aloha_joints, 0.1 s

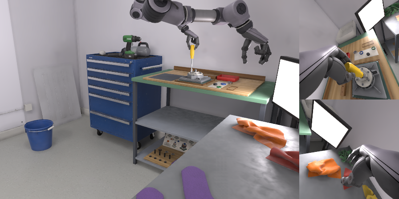R joints -21 28 114 11 -56 26, 380 -400 1120, 0 0 -100, 98 -18 0, 53, tips 15 13 124, 24 81 125, 5 81 126, -11 40 66, -27 38 59. L joints -22 41 110 44 -45 -11, 386 409 1111, 3 0 -100, -93 35 -3, 19, tips 16 -28 124, 22 -63 126, 5 -59 125, -12 -43 56, -28 -40 51. Torso joints 795. Base. Camera -215 -1330 1243, 15 95 -29, 99 -15 1
[-0.378, 0.719, 1.920, 0.768, -0.794, -0.184, 0.19, 0.016, -0.028, 0.124, 0.022, -0.063, 0.126, 0.005, -0.059, 0.125, -0.012, -0.043, 0.056, -0.028, -0.040, 0.051, -0.374, 0.490, 1.997, 0.190, -0.983, 0.452, 0.55, 0.015, 0.013, 0.124, 0.024, 0.081, 0.125, 0.005, 0.081, 0.126, -0.011, 0.040, 0.066, -0.027, 0.038, 0.059, 0.795, 0.000, 0.000, 0.000]

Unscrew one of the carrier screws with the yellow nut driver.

[-0.379, 0.504, 1.942, 0.224, -0.872, 0.366, 0.04, 0.020, -0.065, 0.108, 0.020, -0.037, 0.114, 0.005, -0.045, 0.118, -0.012, -0.042, 0.056, -0.027, -0.040, 0.051, -0.374, 0.493, 1.998, 0.189, -0.984, 0.454, 0.55, 0.015, 0.012, 0.124, 0.024, 0.081, 0.125, 0.005, 0.081, 0.126, -0.011, 0.040, 0.066, -0.027, 0.038, 0.059, 0.795, 0.000, 0.000, 0.000]
